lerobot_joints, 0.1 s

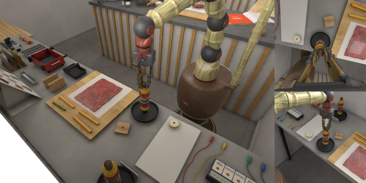R joints 0 9 18 78 0 75 150, 620 5 225, 0 0 -100, 50 -87 0, 24. Torso joints 96. Base. Camera 1024 493 759, -43 -59 -68, -78 62 -4
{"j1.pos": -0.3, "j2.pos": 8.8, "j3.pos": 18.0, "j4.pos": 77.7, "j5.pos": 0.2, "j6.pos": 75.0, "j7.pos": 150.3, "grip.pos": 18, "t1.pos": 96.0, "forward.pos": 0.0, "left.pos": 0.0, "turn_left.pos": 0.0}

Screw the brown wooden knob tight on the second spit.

{"j1.pos": -0.3, "j2.pos": 8.8, "j3.pos": 17.9, "j4.pos": 77.6, "j5.pos": 0.2, "j6.pos": 75.1, "j7.pos": 150.8, "grip.pos": 49, "t1.pos": 96.0, "forward.pos": -0.2, "left.pos": 0.0, "turn_left.pos": 0.0}
